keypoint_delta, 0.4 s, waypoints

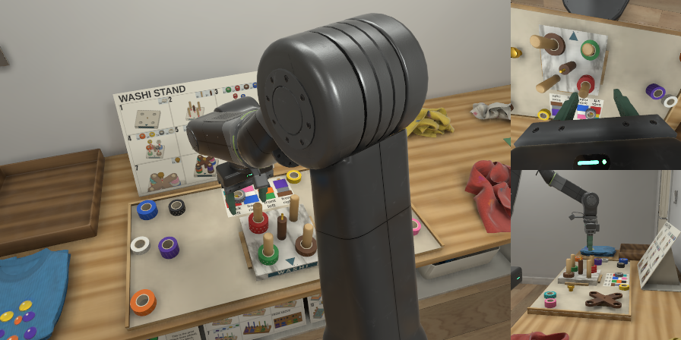R -38 584 523, 1 100 0, -89 1 -46, 66. Base. Camera 741, -2 68 73, 100 3 0

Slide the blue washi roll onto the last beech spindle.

R359529548494501504500499494 B500500500
